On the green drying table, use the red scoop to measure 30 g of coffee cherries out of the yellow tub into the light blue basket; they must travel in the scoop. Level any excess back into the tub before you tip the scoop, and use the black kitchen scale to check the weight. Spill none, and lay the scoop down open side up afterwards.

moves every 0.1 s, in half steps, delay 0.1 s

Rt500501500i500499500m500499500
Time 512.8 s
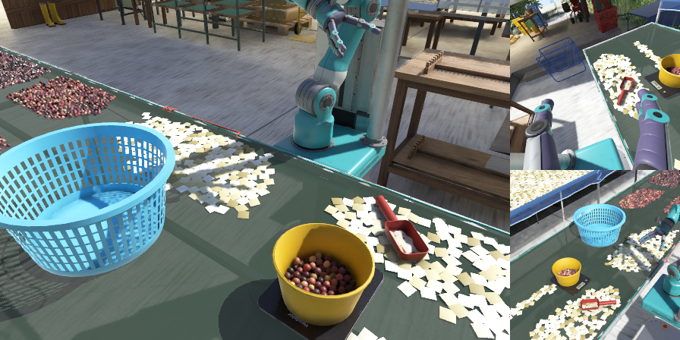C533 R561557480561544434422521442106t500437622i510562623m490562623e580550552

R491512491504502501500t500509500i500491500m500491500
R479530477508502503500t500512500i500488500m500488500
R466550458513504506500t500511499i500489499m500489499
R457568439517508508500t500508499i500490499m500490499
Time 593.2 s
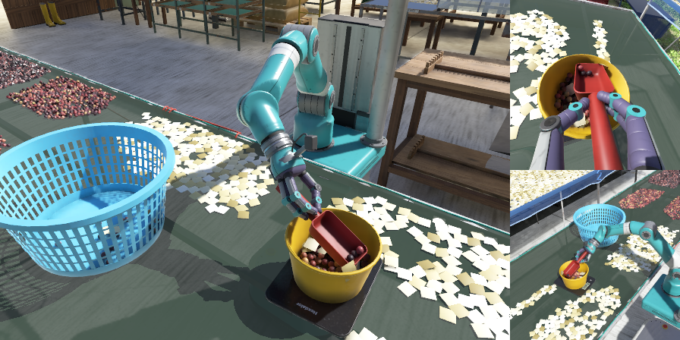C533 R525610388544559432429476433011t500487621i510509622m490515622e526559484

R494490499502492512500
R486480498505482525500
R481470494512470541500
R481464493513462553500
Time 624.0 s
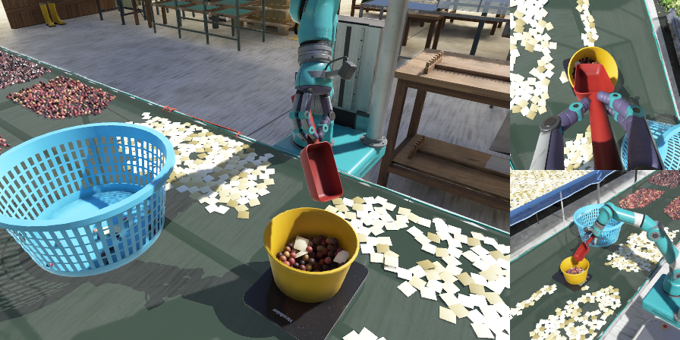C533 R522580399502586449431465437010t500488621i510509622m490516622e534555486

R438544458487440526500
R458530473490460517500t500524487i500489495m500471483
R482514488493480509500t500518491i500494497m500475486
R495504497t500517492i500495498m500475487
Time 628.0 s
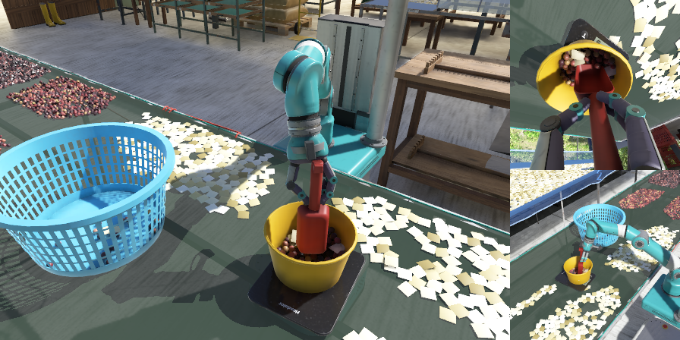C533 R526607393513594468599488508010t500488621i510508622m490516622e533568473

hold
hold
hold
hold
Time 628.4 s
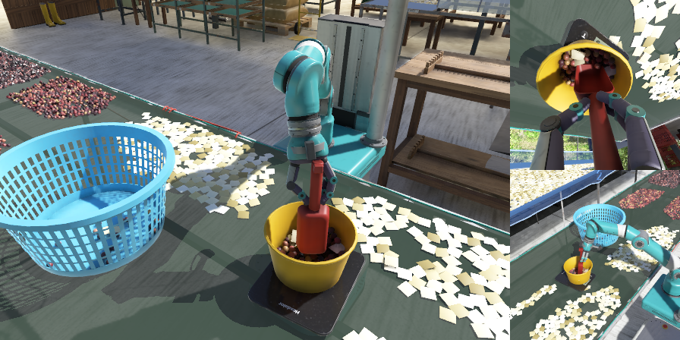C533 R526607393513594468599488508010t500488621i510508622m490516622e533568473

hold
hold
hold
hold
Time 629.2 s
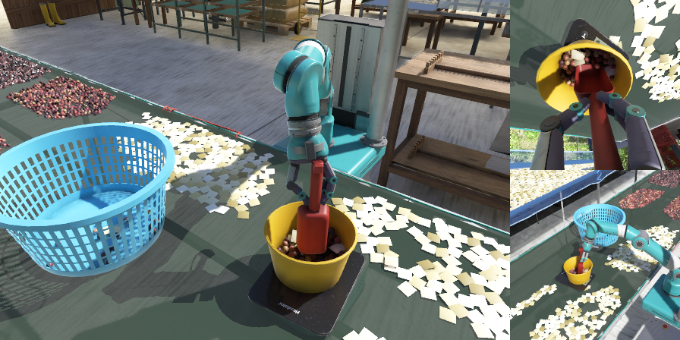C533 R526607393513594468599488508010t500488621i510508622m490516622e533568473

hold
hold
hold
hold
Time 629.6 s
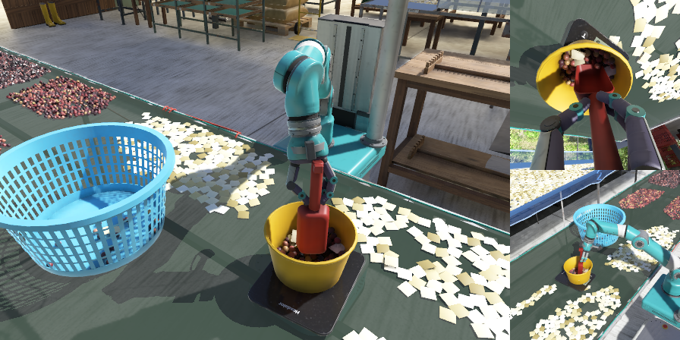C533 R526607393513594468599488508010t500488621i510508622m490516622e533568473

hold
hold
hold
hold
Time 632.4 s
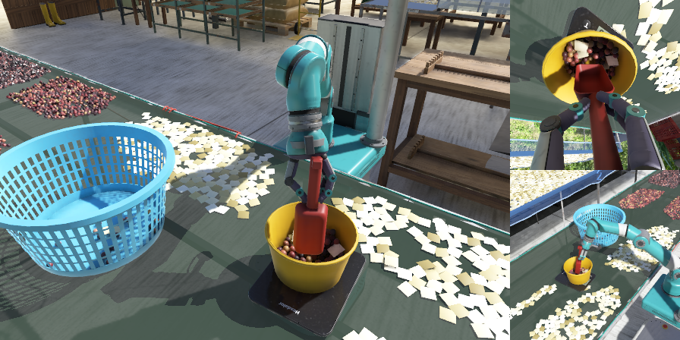C533 R524603389506591459600494500010t500488621i510508622m490516622e535564476

R485524494481512509500t500522488i500493497m500472484
R490540501486504504500t500524486i500490496m500470483
R494540503t500524487i500491496m500471483
R491528507498496498500t500524486i500490496m500470483
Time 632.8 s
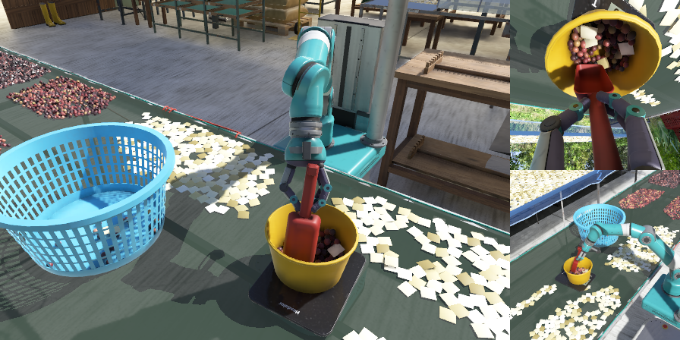C533 R521609387498585448600498494009t500488621i510508622m490516622e536559482

R475518511505478489500t500519490i500496498m500474485
R456510516509458481500t500520490i500495498m500473485
R448504521512448472500t500522488i500493497m500471484
R457498528514452468500t500525485i500490495m500469481
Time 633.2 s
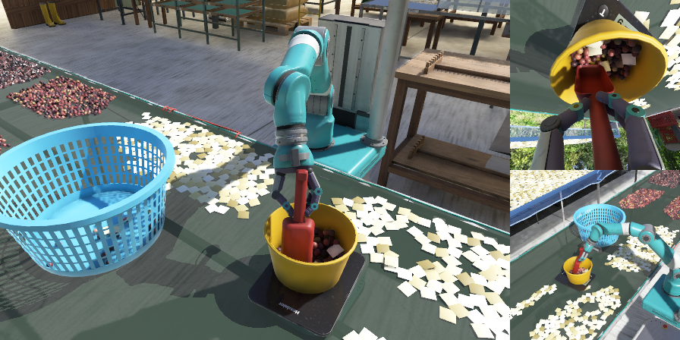C533 R515611390516586452599489513009t500488621i510508622m490516622e527564479

R483488541523486465500
R507478550534522465500t500526485i500489496m500468481
R520476546536540471500i500490496
R519482534535542477500t500521489i500495498m500471484
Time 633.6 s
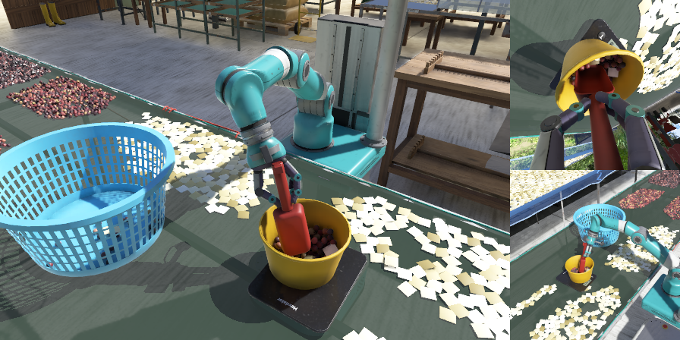C533 R513608399538586466592463511009t500488621i510507622m490516622e520570477

R511490523532538480500t500518491i500498499m500474486
R505492520525536478500
R498494518523536475500
R494496517521536473500
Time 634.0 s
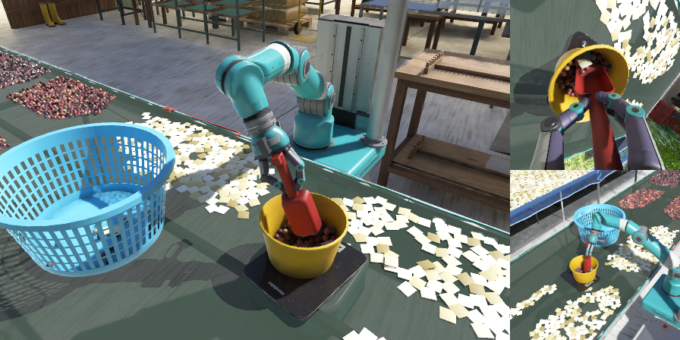C533 R515606404543586472584451477009t500488621i510507621m490516622e520570477

R487500512520536471500
R487498508520538471500t500519491i500496499m500472486
R490500499523542473500t500518491i500497499m500473486
R499500492523544473500
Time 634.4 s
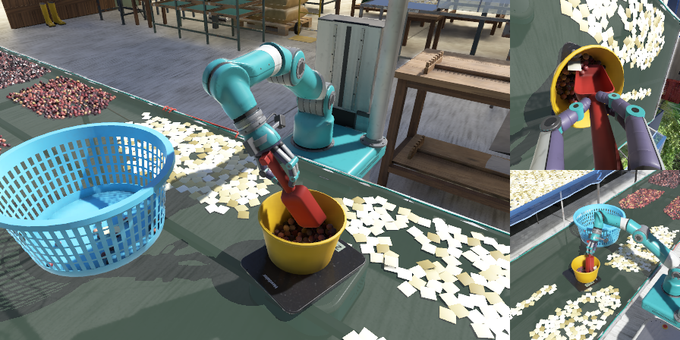C533 R513606406552580472562441449009t500488621i510507622m490516622e516572478

R506500485523544475500
R512500482523542477500
R510500486523538479500
R505500491521534479500
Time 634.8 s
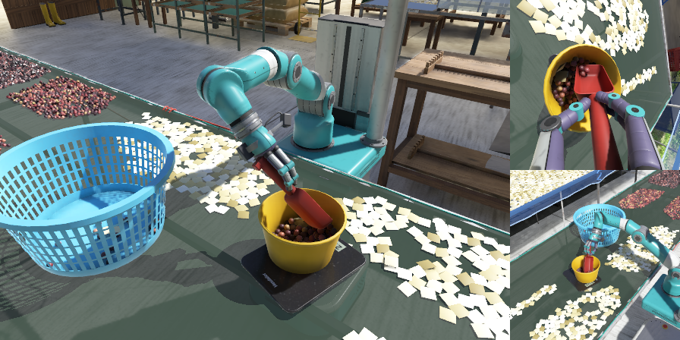C533 R515606402557576468532444424009t500488621i510507622m490516622e515573477

R496500501523532477500i500498499
R489502508525532474500
R483508510530536470500
R485512512532536467500
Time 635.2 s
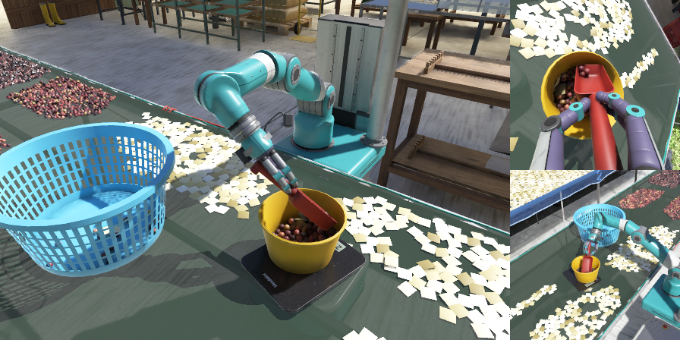C533 R514606403562571467504455411009t500488621i510508622m490516622e513575477

R489508508523524477500
hold
R500500500
hold
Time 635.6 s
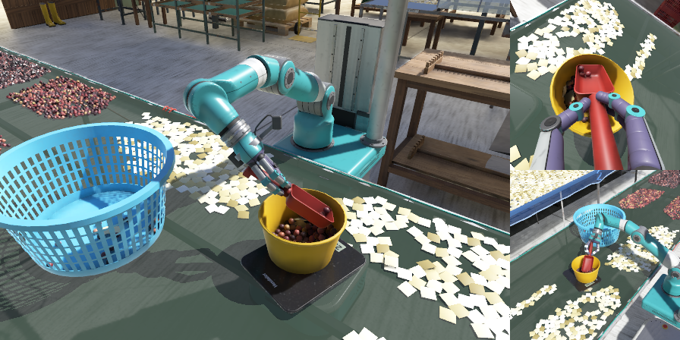C533 R512607404566567467485468406009t500488621i510508622m490516622e511576477

hold
R500496502501500504500
R498484502505504522500
R499472504508508541500
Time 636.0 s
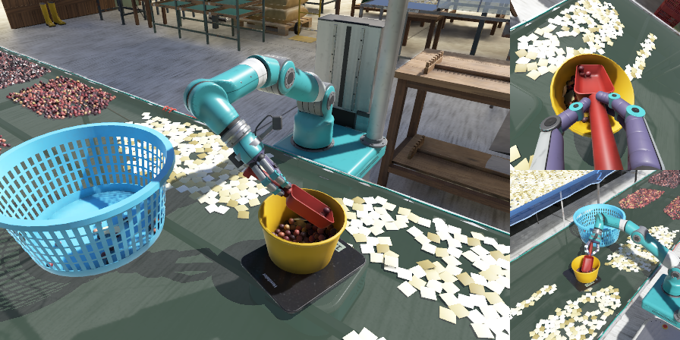C533 R512607404564569467486468406009t500488621i510508622m490516622e512574478

R501466504507506554500t500520490i500496499m500472485
R502470502506500556500
R502476498504492556500t500523488i500494498m500470484
R503484494503486554500t500525485i500491496m500469481
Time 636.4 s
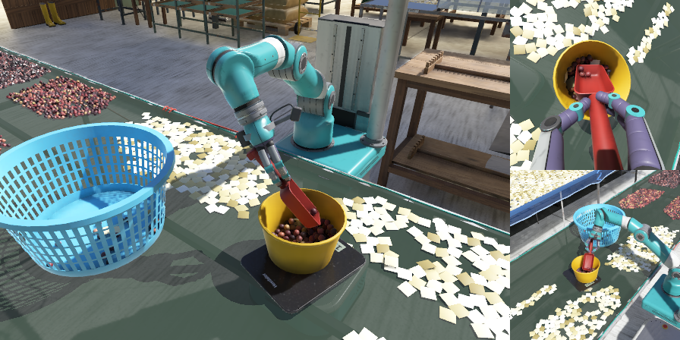C533 R511601405534589470495469405009t500488621i510508622m490516622e522566479

R505490493503480552500t500526485i500490496m500468481
R505496491503478548500i500491496
R503498494502484530500t500525485
R502500498502494512500
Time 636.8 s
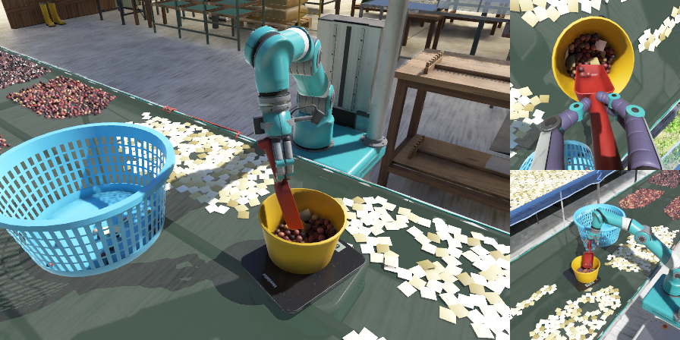C533 R512600403505596474519473406009t500488621i510508622m490516622e529564478

R498502500
R498500502500500500500
hold
R500500500
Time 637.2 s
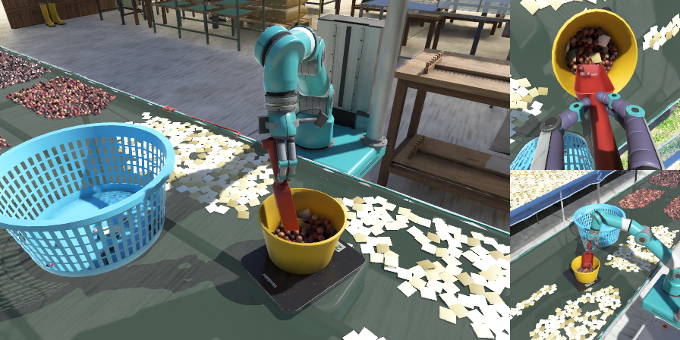C533 R512600403503597474521474406009t500488621i510508622m490516622e530564478

hold
hold
R501504496501500504500
R503510492501500508500
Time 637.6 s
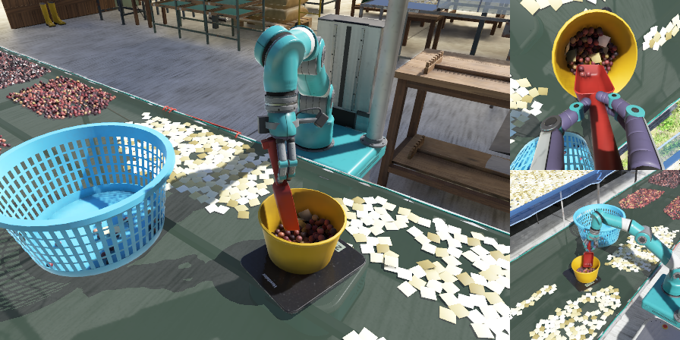C533 R512600403503597474521474406009t500488621i510508622m490516622e530564477

R506516485502500512500
R509520481502500514500
R511528480502500516500
R515536480505498520500
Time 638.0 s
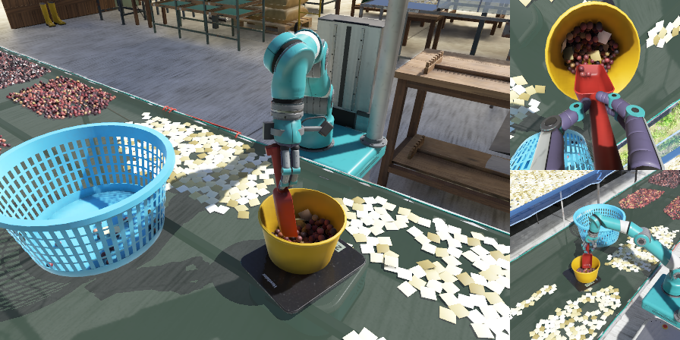C533 R513604400494597475523477405009t500488621i510508622m490516622e533566475

R514536484506498517500t500521489i500495498m500471484
R513528488506498513500t500516492i500499500m500474487
R509518495505478503500
R508510503505450495500
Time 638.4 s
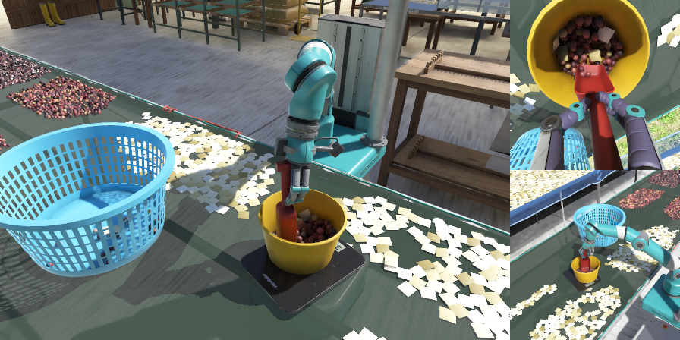C533 R515610397484597479527484405009t500488621i510508622m490516622e536569472

R506506517498440488500t500519491i500496499m500472486
R505502534487448482500t500522488i500493498m500470484
R513494553472474475500t500525486i500491496m500468482
R525488565460504471500t500524486
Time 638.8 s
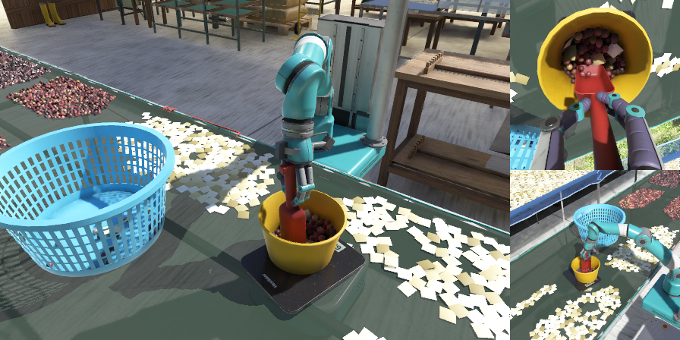C533 R517610401502596471558475422009t500488621i510508622m490516622e534557484

R534486558466524470500m500469482
R538484539478526475500t500523487i500493497
R523490507498516470500t500522488m500470483
R506494487511504460500t500517492i500499499m500474486
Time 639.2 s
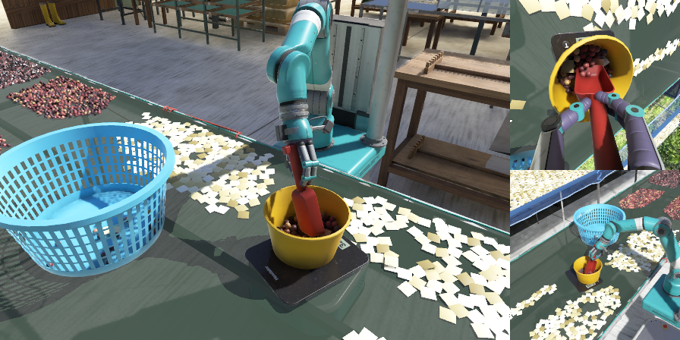C533 R524607410513586451540450423009t500489621i510507622m490516622e536547499

R488502473519494447500t500515493i500501500m500475488
R479510466520490437500
R474516471518492437500t500518491i500497499m500473486
R475518481512496442500t500521489i500494498m500471485
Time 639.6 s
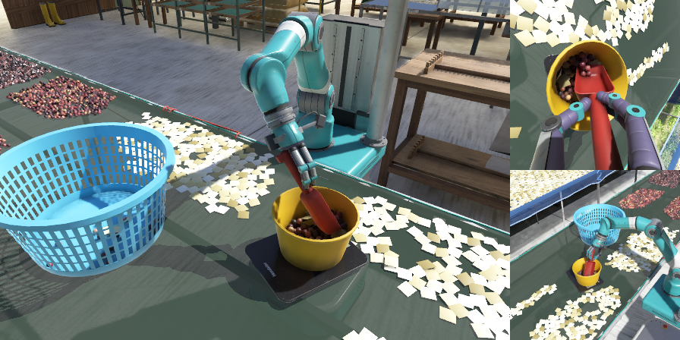C533 R523608405547580462523448418010t500488621i510508622m490516622e523561484

R480510501508512455500t500524487i500491497m500469483
R485498520506530467500t500521489i500494498m500471485
R491484536507544479500t500523487i500492497m500470483
R495478541510550485500i500493497
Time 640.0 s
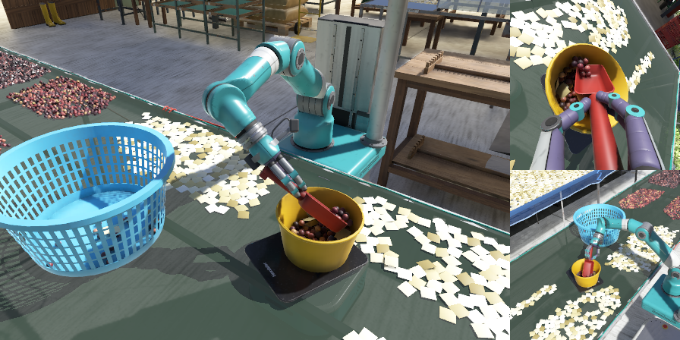C533 R519609406564565459497449414009t500488621i510508622m490516622e518561486

R498480533518548485500t500522488i500494498
R501486520524538485500t500521489m500471484
R499494504534526481500t500515493i500499500m500475488
R497498492543520478500t500514494i500501501m500476489
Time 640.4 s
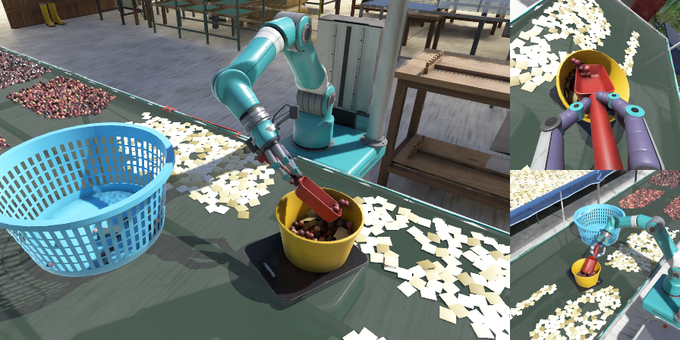C533 R518605412556565449465463414009t500488621i510508622m490516622e522554493

R497502490536512483500
Rt500515493i500500499
Rt500513494i500501500m500477489
R500498500500500500500
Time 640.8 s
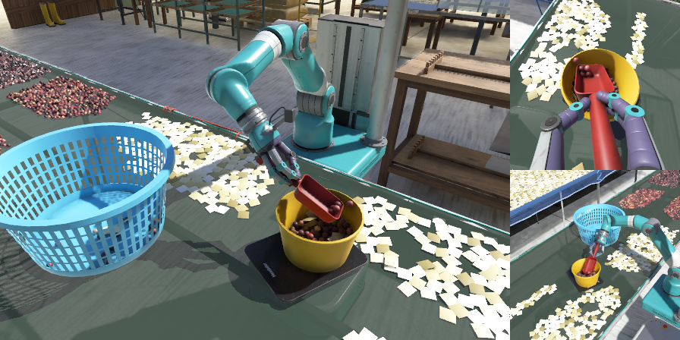C533 R518606411559569458456485412010t500488621i510509622m490516622e520558489

hold
hold
Rt500514493i500499500
hold
